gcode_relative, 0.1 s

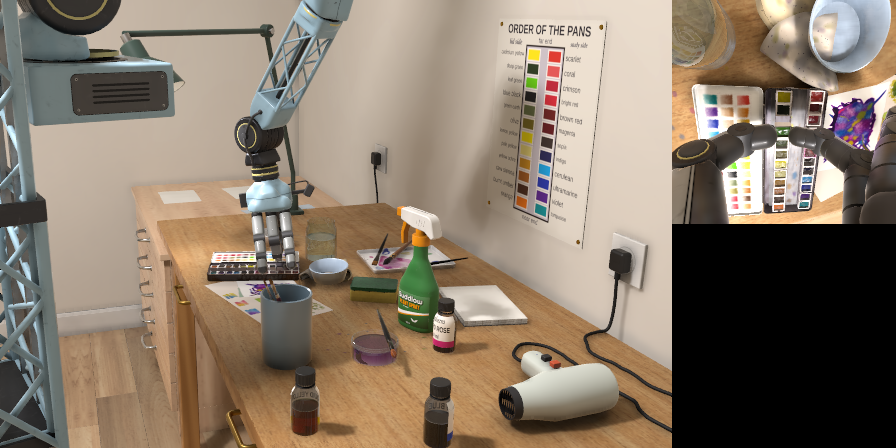R 525 201 40, 7 -15 -99, -50 -86 9, 11, tips 0 -20 158, 30 118 163, 0 15 161, -30 115 164. Base. Camera -241 -1180 566, 53 80 -27, 83 -55 1

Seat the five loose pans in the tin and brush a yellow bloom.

G91 G1 X0.5 Y0.0 Z-3.1 A0.0 B0.0 C0.0 S0.0
